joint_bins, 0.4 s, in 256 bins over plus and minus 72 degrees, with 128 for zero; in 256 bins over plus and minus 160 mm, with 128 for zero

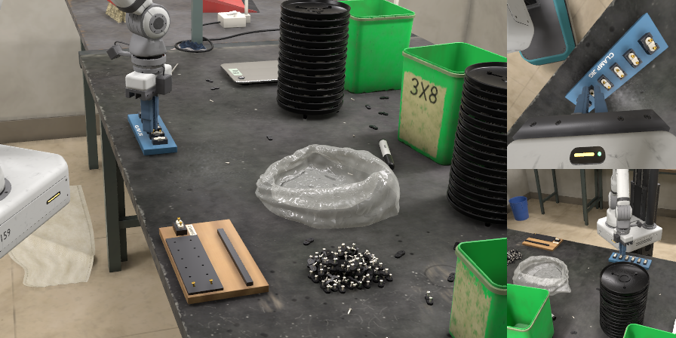R joints -58 16 126 0 38 64, 272 341 805, 0 -1 -100, 10 100 -1, 9. Torso joints 356. Camera 919 -1003 1385, -27 87 -42, 95 31 3

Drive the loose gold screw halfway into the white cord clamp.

130 127 129 129 127 44 23 128
